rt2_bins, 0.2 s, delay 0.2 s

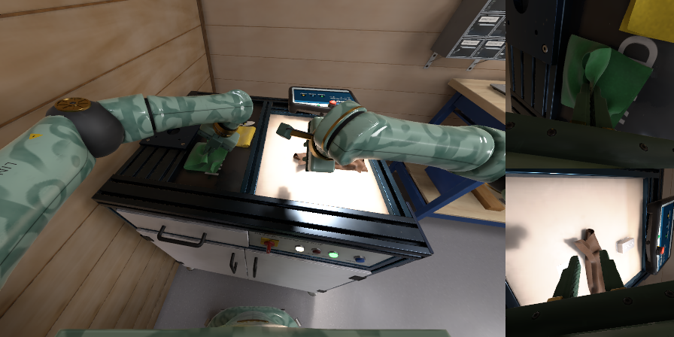R 496 -149 1015, 64 -5 -77, 76 -7 64, 29. L 582 152 936, 11 54 -83, -13 -82 -55, 3. Base. Head 0 49. Camera 162 0 1327, 66 0 -75, 0 -100 0

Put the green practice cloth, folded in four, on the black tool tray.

0 128 128 128 128 128 128 189 128 127 125 129 128 128 242 128 128 128 128 128
